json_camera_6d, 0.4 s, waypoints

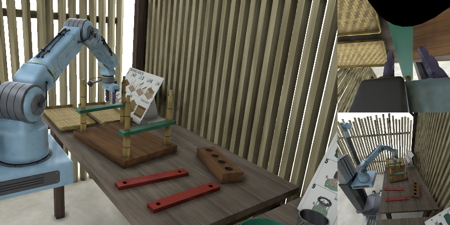R -313 -70 1559, -8 95 29, 68 26 -69, 48. Base. Camera 1308, 8 -96 -28
{"arm": {"position": [-0.313, -0.070, 1.559], "rotation": [0.733, -0.145, 0.665, 0.676, 0.263, -0.688], "gripper": 0.048}, "base": [0.000, 0.000, 0.000]}

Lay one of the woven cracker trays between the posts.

{"arm": {"position": [-0.302, -0.223, 1.517], "rotation": [0.732, -0.145, 0.665, 0.677, 0.264, -0.687], "gripper": 0.048}, "base": [0.000, 0.000, 0.000]}
